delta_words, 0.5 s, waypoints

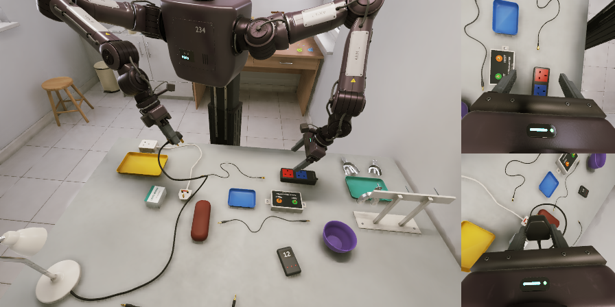R -189 475 558, 43 88 -19, 55 -43 -72, 49. L 261 592 587, -43 89 14, 11 -10 99, 90. Base. Camera 745, 1 70 72, 100 -1 0

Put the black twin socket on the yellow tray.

R right 4 up 3 away 2 tipnear 1 ccw 16 tipleft 13 close 10 L right 78 down 20 away 12 tipnear 6 cw 2 tipright 11 B500500500
